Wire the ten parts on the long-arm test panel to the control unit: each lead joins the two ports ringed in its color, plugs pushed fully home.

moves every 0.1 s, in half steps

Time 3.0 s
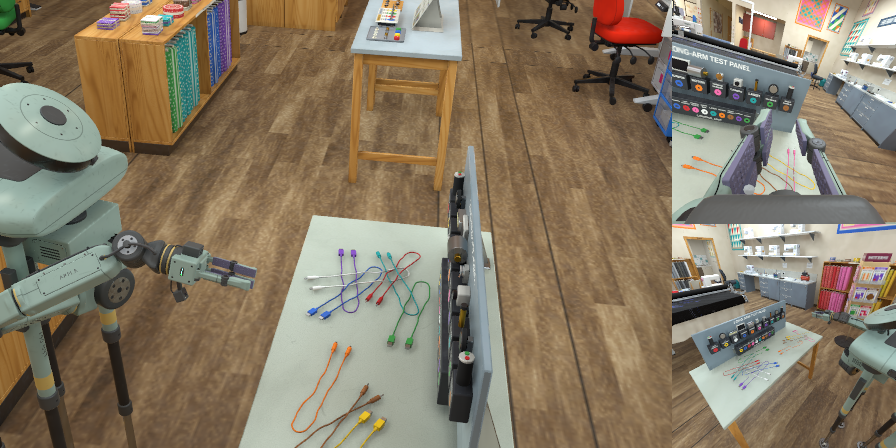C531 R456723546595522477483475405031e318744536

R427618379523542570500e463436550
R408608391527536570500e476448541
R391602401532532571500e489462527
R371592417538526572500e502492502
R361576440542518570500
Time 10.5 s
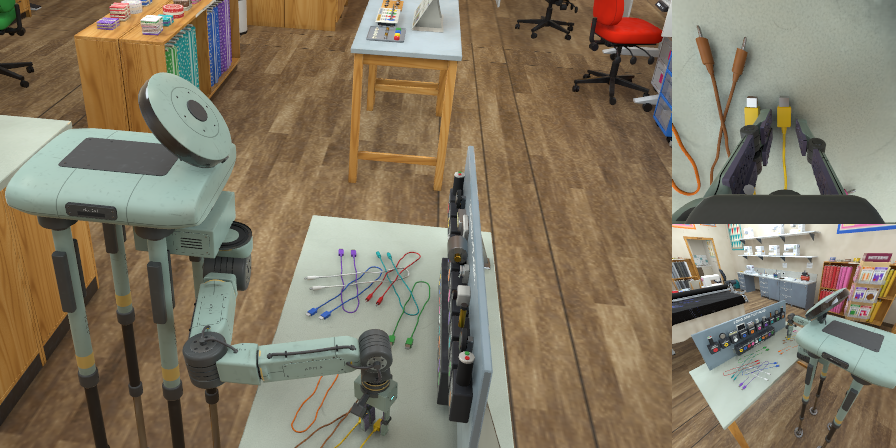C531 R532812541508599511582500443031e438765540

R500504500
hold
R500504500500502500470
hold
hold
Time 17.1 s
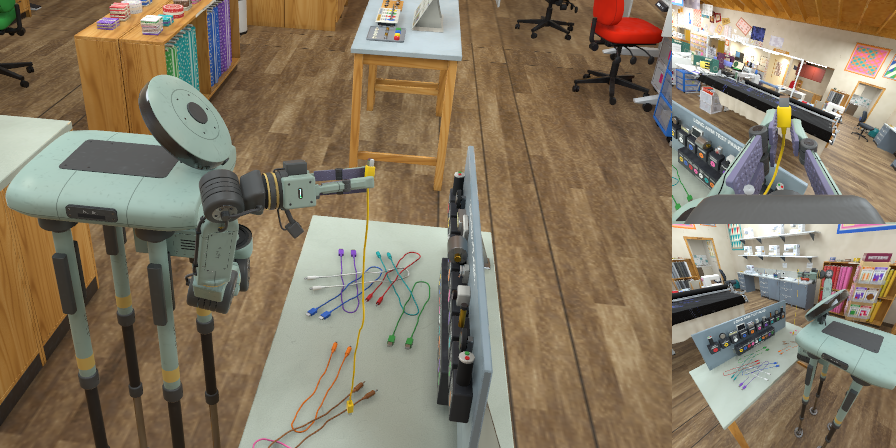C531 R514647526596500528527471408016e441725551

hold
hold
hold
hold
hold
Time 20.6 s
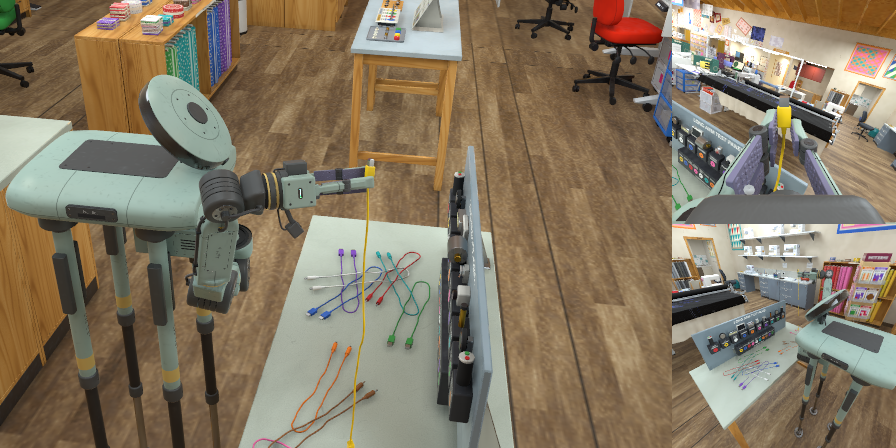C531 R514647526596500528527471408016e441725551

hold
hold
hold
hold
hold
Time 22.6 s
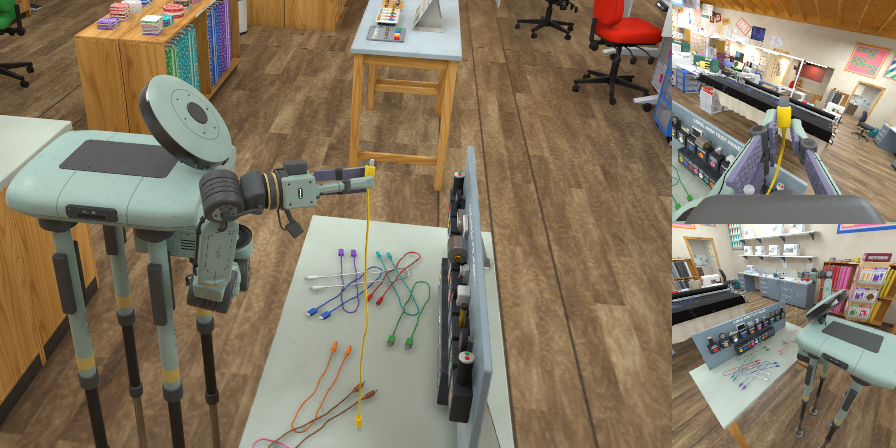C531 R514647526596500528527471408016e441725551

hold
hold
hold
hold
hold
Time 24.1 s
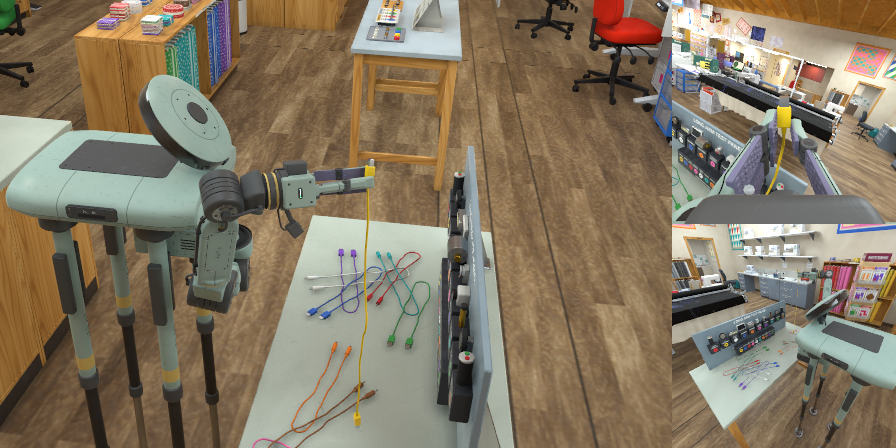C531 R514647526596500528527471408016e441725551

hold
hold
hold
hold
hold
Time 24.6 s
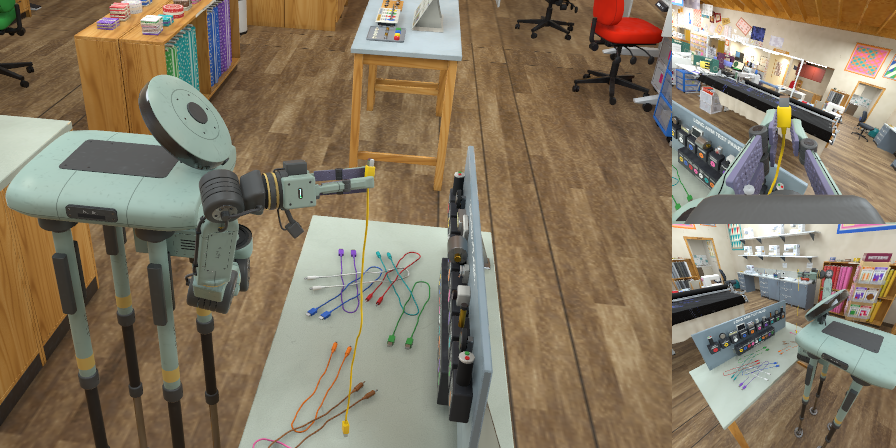C531 R514647526596500528527471408016e441725551

hold
hold
hold
hold
hold
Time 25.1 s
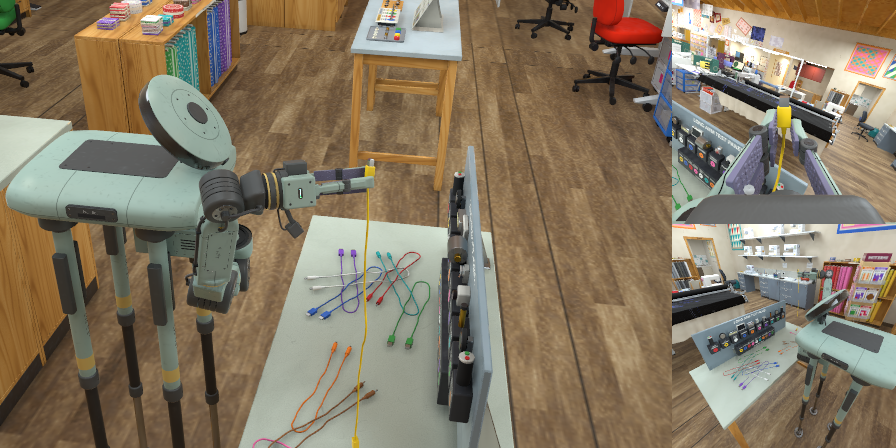C531 R514647526596500528527471408016e441725551

hold
hold
hold
hold
hold
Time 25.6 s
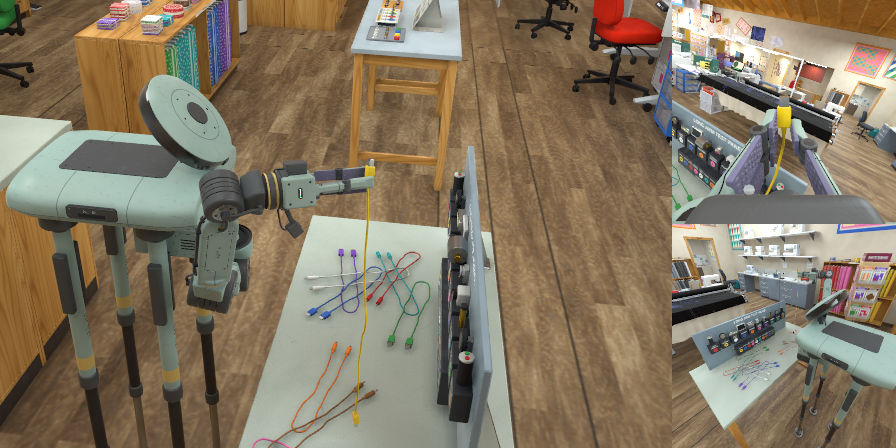C531 R514647526596500528527471408016e441725551

hold
hold
hold
hold
hold
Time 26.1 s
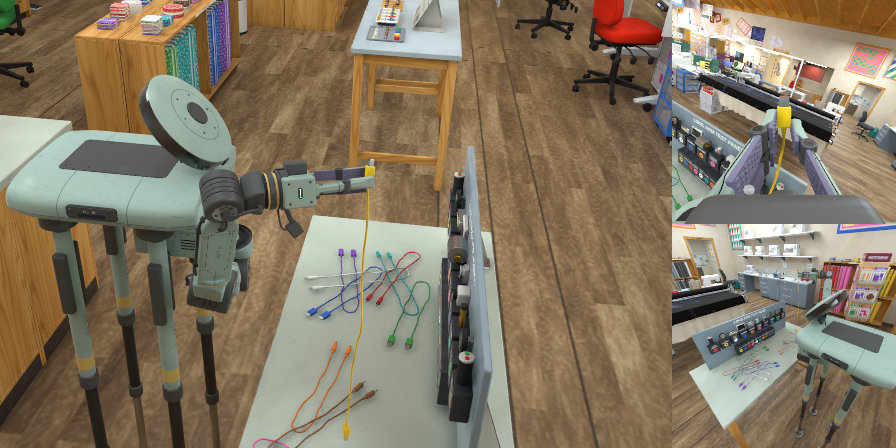C531 R514647526596500528527471408016e441725551

hold
hold
hold
hold
hold
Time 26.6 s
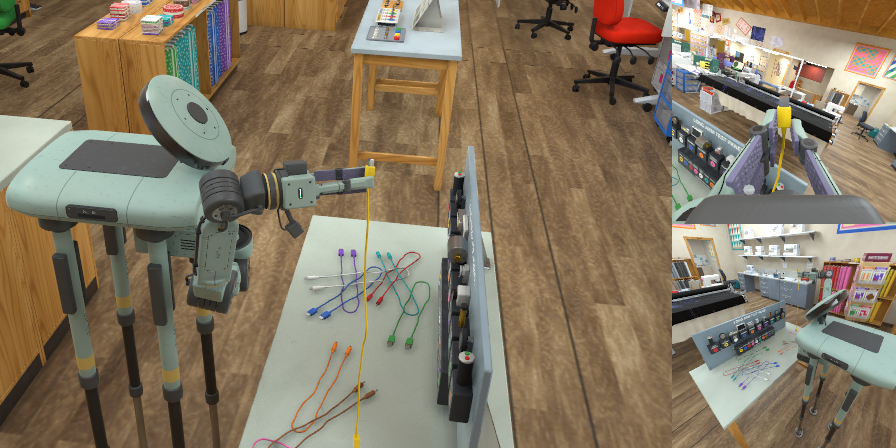C531 R514647526596500528527471408016e441725551

hold
hold
hold
hold
hold
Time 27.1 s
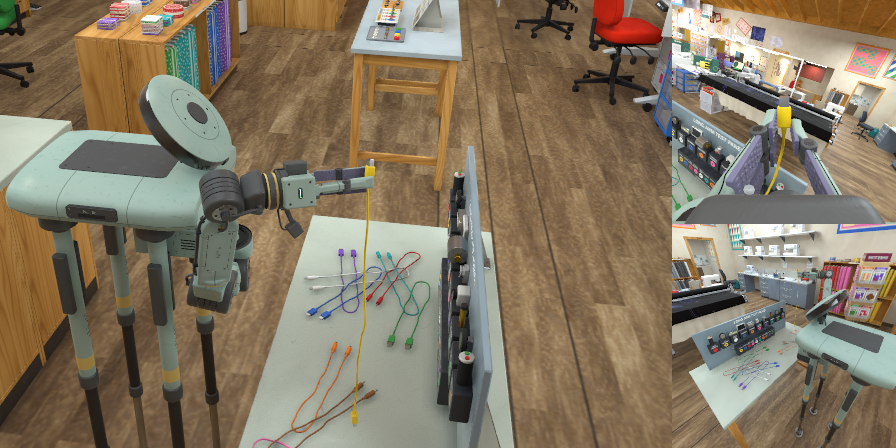C531 R514647526596500528527471408016e441725551

hold
hold
hold
hold
hold
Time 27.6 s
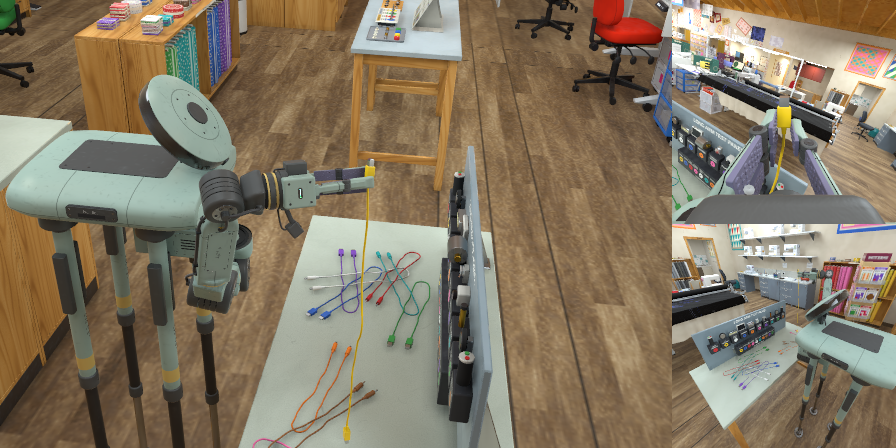C531 R514647526596500528527471408016e441725551

hold
hold
hold
hold
hold
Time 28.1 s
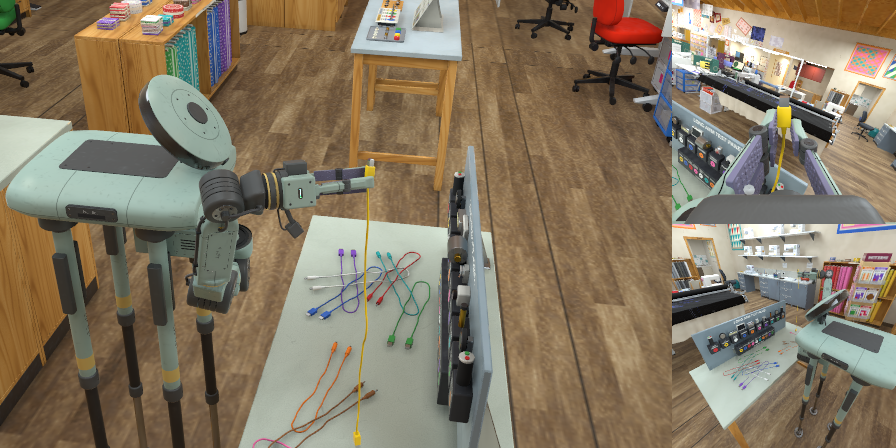C531 R514647526596500528527471408016e441725551

hold
Re510504501
Re524506501
Re533506502
Re535506501
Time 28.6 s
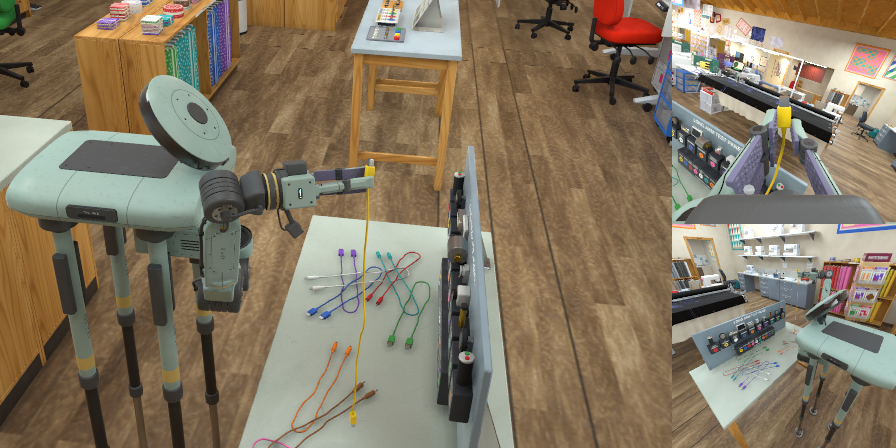C531 R514647526596500528527471408016e445726551

R500500502e537504503
R501502510e536510501
R505506538
R508510572502502500500
R512516603506500499500
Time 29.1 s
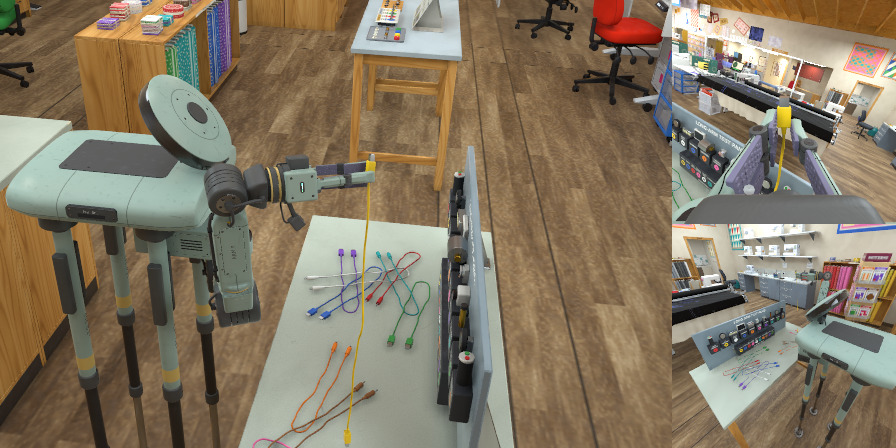C531 R515649536596499526525472407016e454733549

R515520625508498501500
R517522635508498503500
R515522635509498505500e522528497
R515522633511498509500
R516522631512500511500
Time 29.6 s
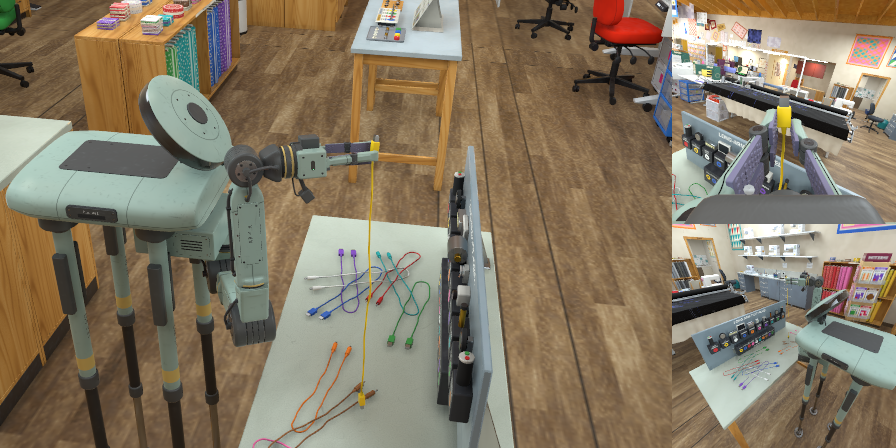C531 R519654571597500526526482405016e462744547

R517522635510500511500
R517522637507500509500e520480513
R515522633509500509500e516470516
R515522635510500511500e519464520
R515522635510500511500e520454526
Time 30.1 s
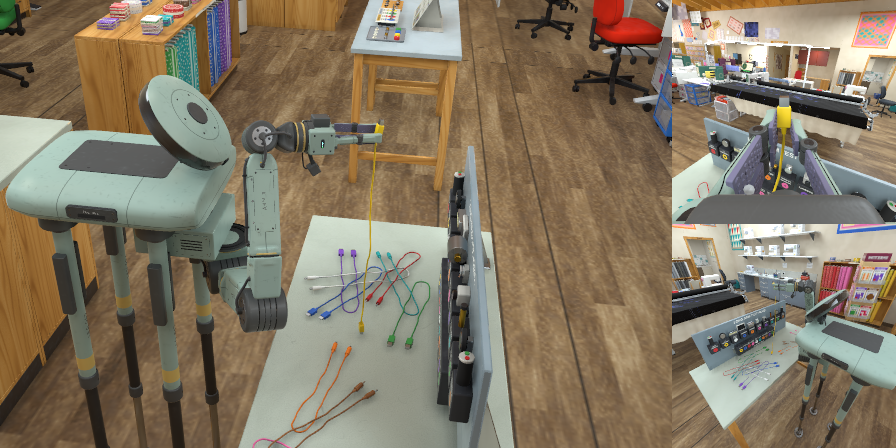C531 R524660607597507525525492404016e467738551

R516526629508502513500
R520538626508502517500
R522550614507502521500
R523558594505502523500
R522568574502502528500e514468528
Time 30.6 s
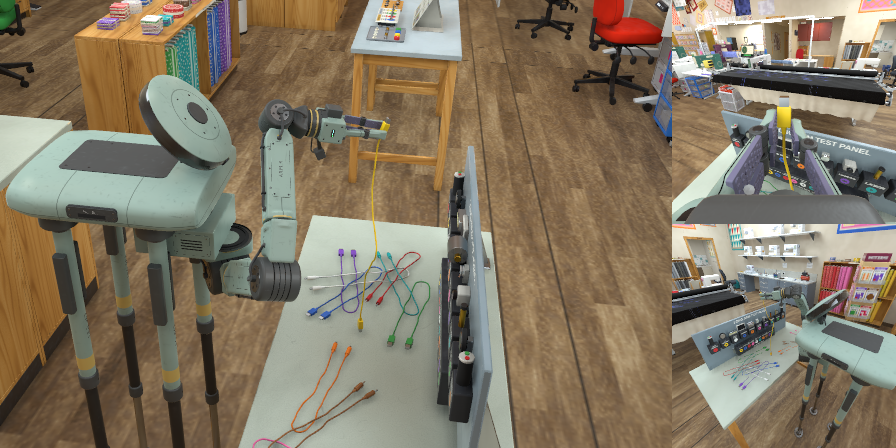C531 R529673637595522523523502403016e473725560

R527588563501504534500e513474524
R532608558500506542500e524480527
R535620550499506549500e530488526
R536626541499506551500e534492528
R536628537499508551500e538496529
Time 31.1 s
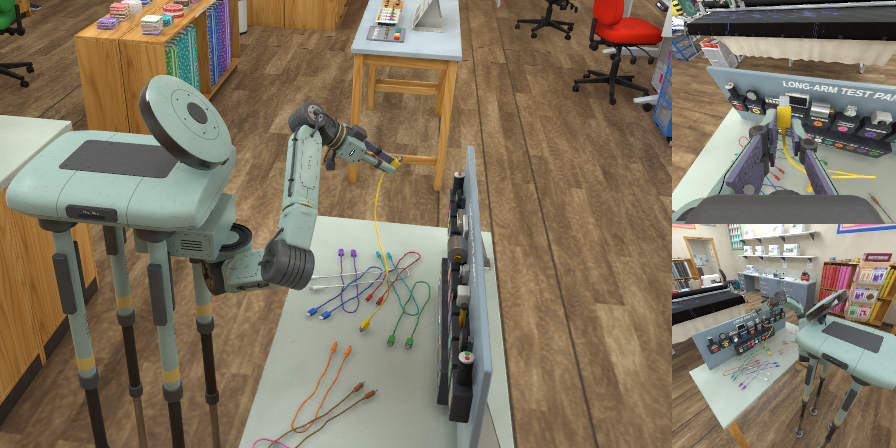C531 R538703650579559517514510402016e480721567

R534624538497508551500e541496533
R534624540495508551500e546498540
R536626539495510551500e553502545
R536628539493510549500e559510548
R534626540493510549500e562516552
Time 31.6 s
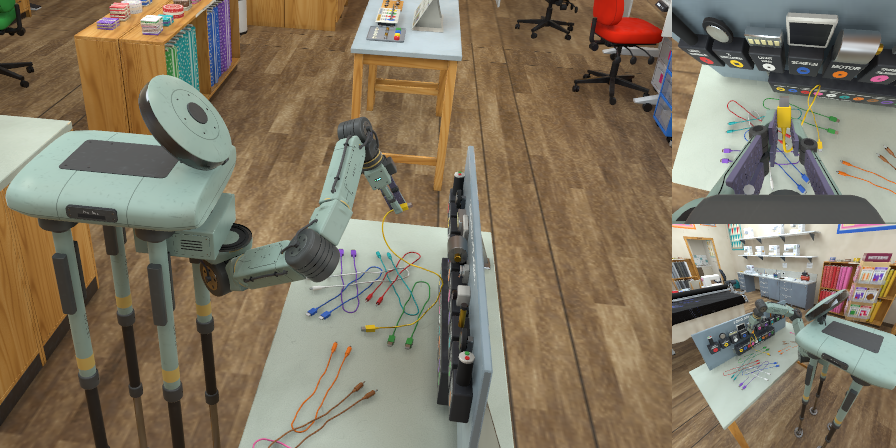C531 R547737661545589507501508400016e493721577

R534622540492512547500e564522556
R536624537492512544500e565532558
R537620535494510531500e557540549
R543622530495510521500e552550539
R552618523497510508500e542552526
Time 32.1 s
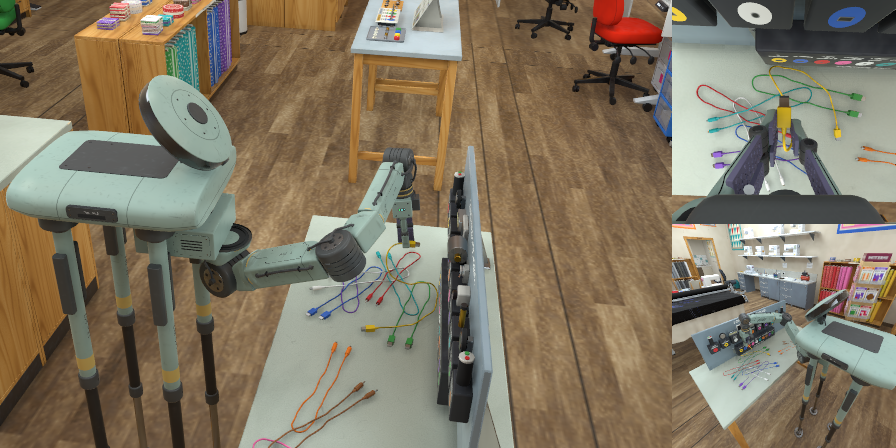C531 R558770670515599498489500401016e509730592

R557618516500508502500e534554515
R562610508502504498500e527554506
R561598500e523550507
R550574497
R536546497
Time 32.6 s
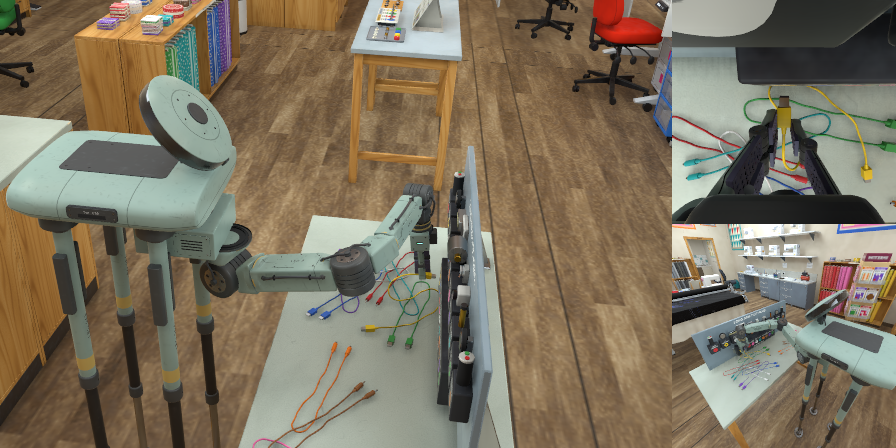C531 R571794671514599497486499401016e517743595

R518520498
hold
hold
hold
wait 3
R502500498500498500500
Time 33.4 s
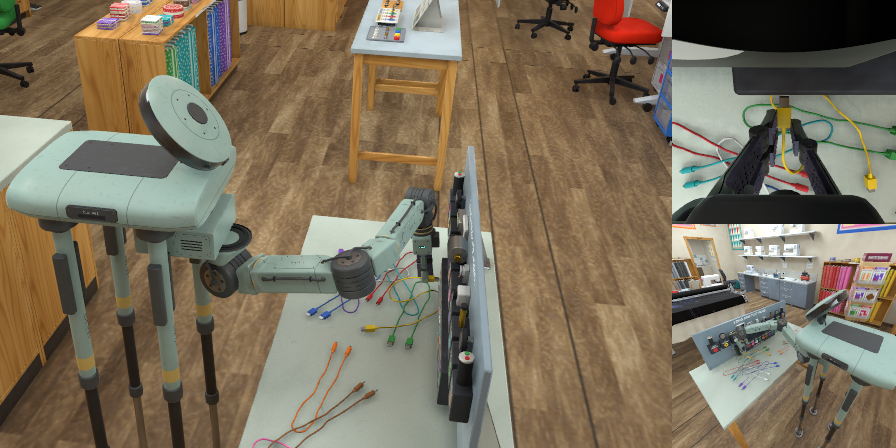C531 R573797671516599498486500401016e517745595

R504500497500496500500
R508500497
R510500499
R512500498
R512500498
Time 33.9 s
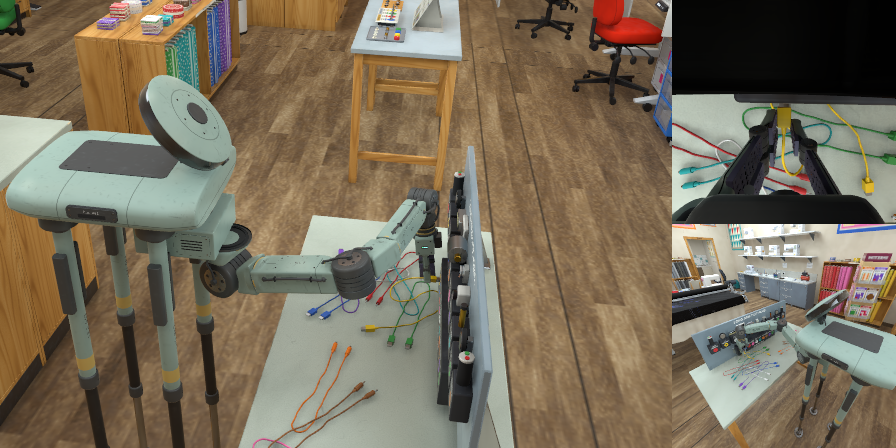C531 R575797671515599498488500401016e517746596

R514500498
R516500498
R518500498
R520500497
R522500495
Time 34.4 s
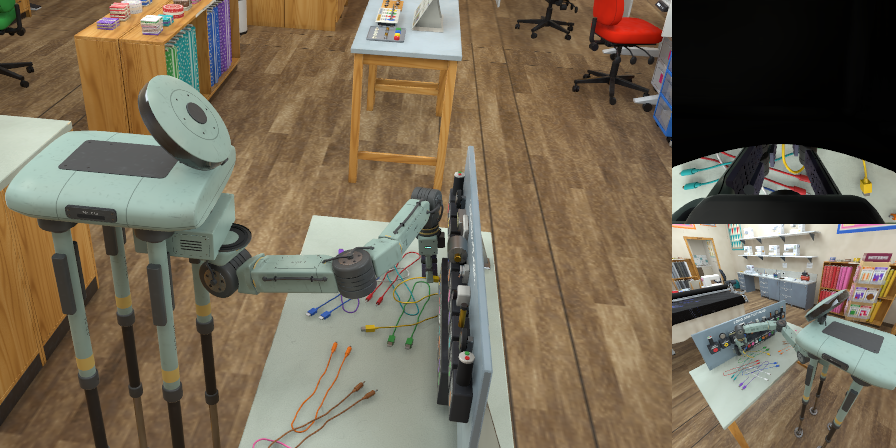C531 R576797670514599498488500401016e518746597

R523502495
R525502494
R527502494
R531502494499502494500
R498504500500500500500
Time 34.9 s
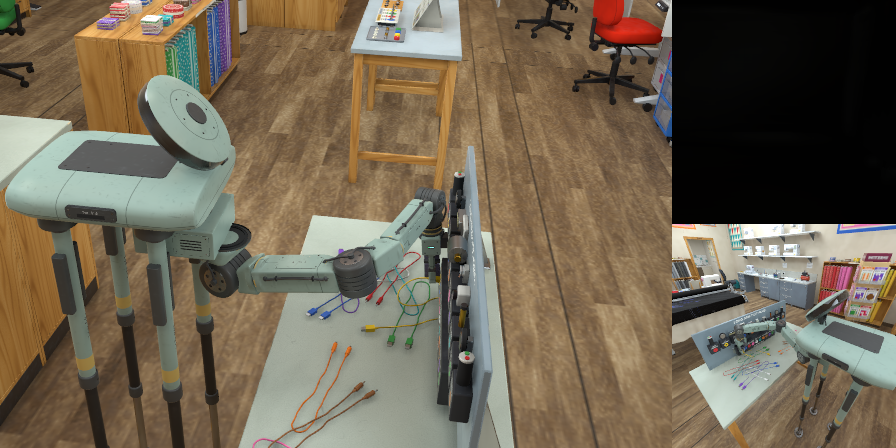C531 R578797670513599498488500401016e519747598

hold
hold
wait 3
R500500500500500500500
hold
hold
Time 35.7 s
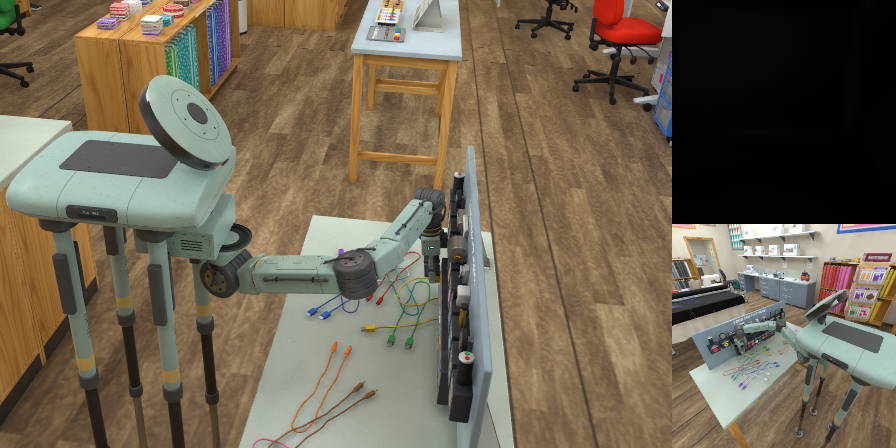C531 R578797670514599498488500401016e519747598

hold
R500500500500500500513
hold
hold
hold
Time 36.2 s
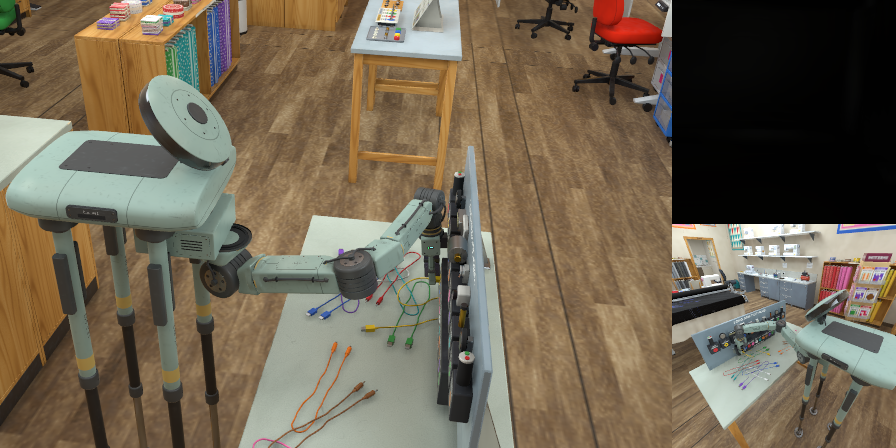C531 R578797670514599498488500401029e519747598

hold
hold
R476486501500488502500
R452470503500472502500
R443466494500444502500
R447474483500418502500e480502454
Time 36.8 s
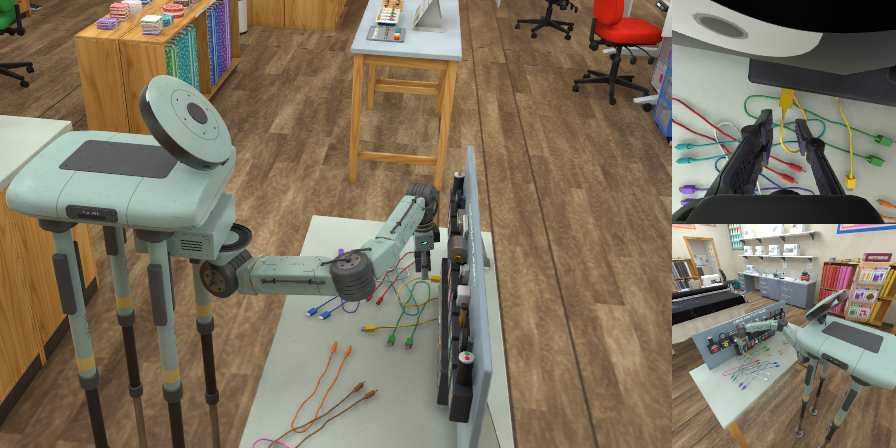C531 R570792670513599501510500400029e516746593

R452484474500406502500e477512449
R455488468500404502500e477520449
R458492461500406502500e479528452
R460494457500404502500e480530456
R462498457500404502500e480534460
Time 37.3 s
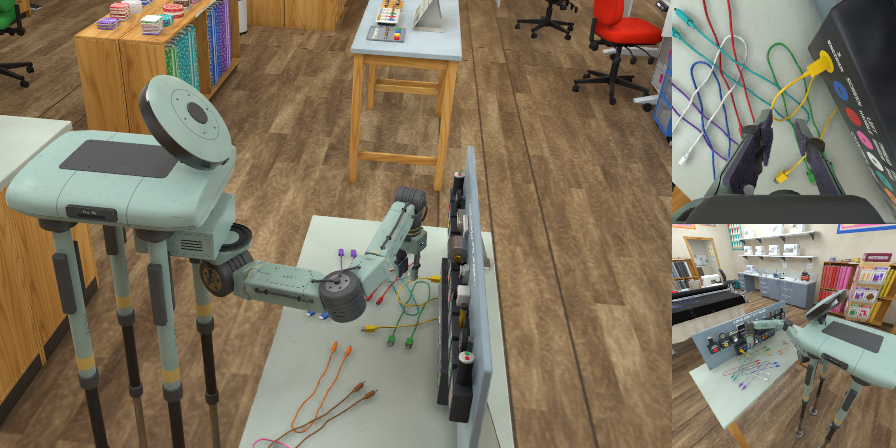C531 R559789661507599511583500444029e510752580

R461500455498404502500e476524461
R463502455498406500500e473500465
R467502454500406500500e467484464
R467506452500404502500e470484470
R467506452500406500500e468480472
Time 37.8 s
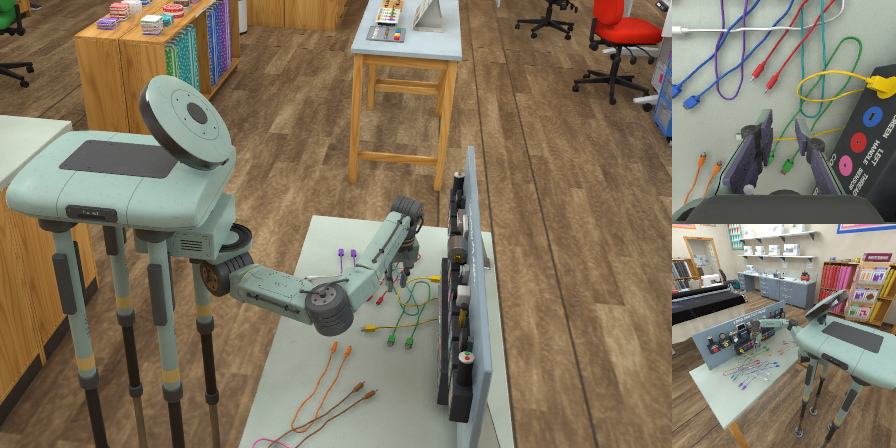C531 R549789649496599512596501527029e502753570

R467510452500402500500e464474471
R467510452500404500500e468478476
R467514454500404500500e468482476
R470522456500404500500e471490478
R475528463500408500500e473490482
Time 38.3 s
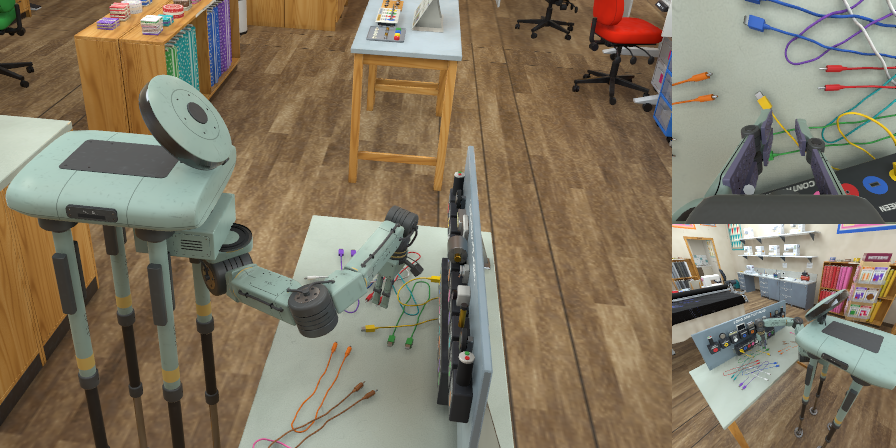C531 R540793636489599505540500592029e493748562

R479536469500414500500e484506486
R487542482500436500500e494526487
R495542493500460500500e503530494
R498528498500480500500
hold
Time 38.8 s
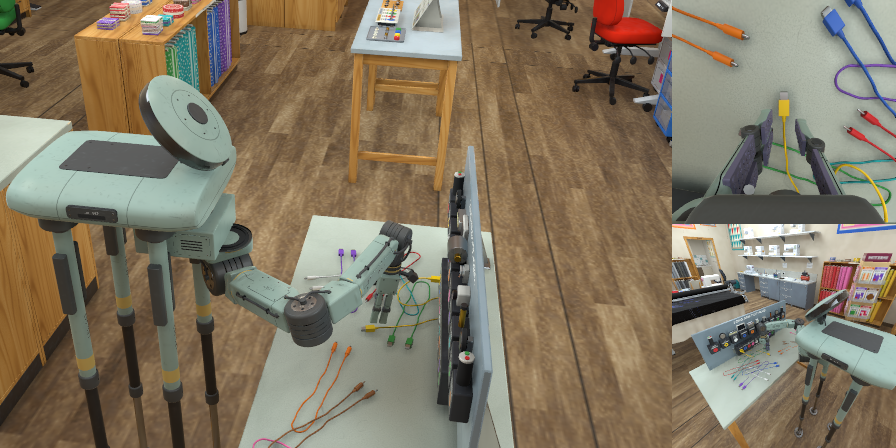C531 R537803632488599499490500599029e492752560

hold
hold
hold
hold
R498524498501500492500e490504489
R494546499500500484500e481516478
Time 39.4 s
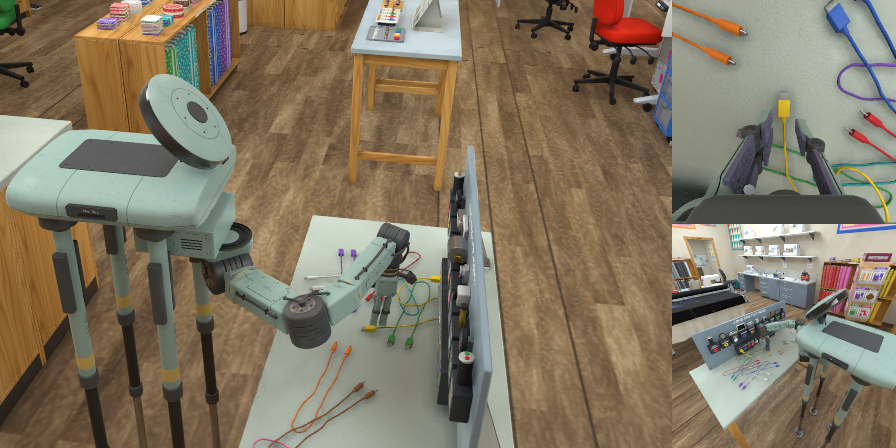C531 R537804632490600499490500599029e491753559

R494548499500500488500e486520484
R496538501e493518491
R500526500
R500514500
R500506500
